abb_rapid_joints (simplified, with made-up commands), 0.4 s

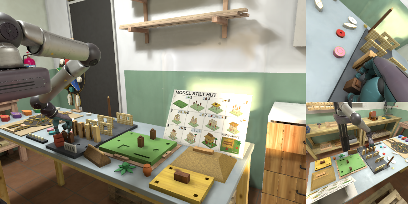R joints -4 102 50 98 34 -74 -49, 404 294 39, 0 0 -100, 100 -3 0, 23, tips 15 20 124, 15 74 125, 6 43 74, -10 40 66, -22 39 60. Torso joints 967. Base. Camera -244 -718 455, 82 53 -23, 54 -84 -4
MoveAbsJ [-3.8,102.0,49.9,98.2,33.9,-74.3,-49.0], v10, fine, tool0;
g_MoveTo 23.1;
Set_thumb [15.0,20.3,124.1];
Set_index [15.0,73.9,125.5];
Set_middle [6.0,43.0,73.6];
Set_ring [-9.9,39.8,66.0];
Set_little [-21.6,39.0,59.9];
Set_torso [967.2];
Set_base [0.0,0.0,0.0];

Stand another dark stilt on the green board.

g_MoveTo 16.0;
Set_thumb [15.0,24.3,124.1];
Set_index [15.0,68.0,125.5];
Set_middle [6.0,43.2,73.9];
Set_ring [-10.1,39.8,65.4];
Set_little [-20.6,39.0,60.0];
Set_base [-0.1,0.0,0.0];
